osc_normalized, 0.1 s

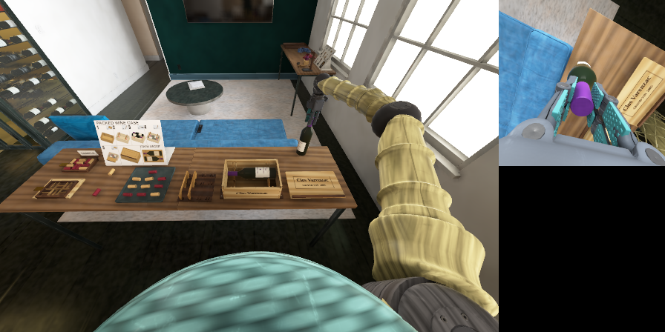R 968 -556 271, 0 0 -100, -100 2 0, 28. Base. Head -10 47. Camera 129 -15 843, 67 -12 -73, -18 -98 0

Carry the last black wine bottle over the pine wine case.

[0.001, 0.004, 0.031, 0.000, 0.000, 0.000, 0.98, 0.000, 0.000, 0.000, 0.000, 0.000]
